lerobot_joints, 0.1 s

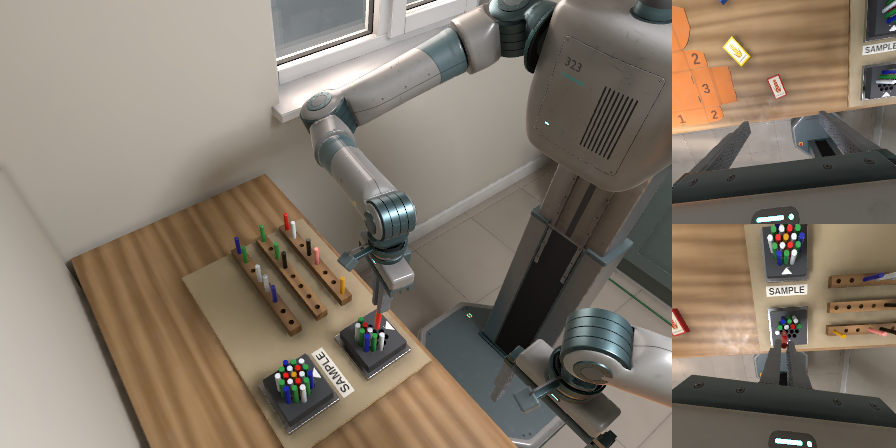R joints 66 23 -78 105 69 -98 90, 547 -54 211, -1 -1 -100, -20 -98 1, 11. L joints 76 55 -83 117 -99 90 -119, 529 295 272, 0 0 -100, 0 -100 0, 128. Torso joints 945. Base. Camera 944 355 1049, -39 -56 -73, -82 58 -1
{"right_j1.pos": 66.0, "right_j2.pos": 22.8, "right_j3.pos": -78.1, "right_j4.pos": 104.7, "right_j5.pos": 69.3, "right_j6.pos": -97.7, "right_j7.pos": 90.0, "right_grip.pos": 8, "left_j1.pos": 76.2, "left_j2.pos": 55.4, "left_j3.pos": -82.8, "left_j4.pos": 117.0, "left_j5.pos": -99.0, "left_j6.pos": 89.7, "left_j7.pos": -118.8, "left_grip.pos": 100, "t1.pos": 944.7, "forward.pos": 0.0, "left.pos": 0.0, "turn_left.pos": 0.0}

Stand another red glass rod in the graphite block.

{"right_j1.pos": 65.7, "right_j2.pos": 22.8, "right_j3.pos": -78.3, "right_j4.pos": 104.5, "right_j5.pos": 68.9, "right_j6.pos": -97.4, "right_j7.pos": 89.8, "right_grip.pos": 0, "left_j1.pos": 76.2, "left_j2.pos": 55.4, "left_j3.pos": -82.8, "left_j4.pos": 117.0, "left_j5.pos": -99.0, "left_j6.pos": 89.7, "left_j7.pos": -118.8, "left_grip.pos": 100, "t1.pos": 944.7, "forward.pos": -0.1, "left.pos": 0.0, "turn_left.pos": 0.0}
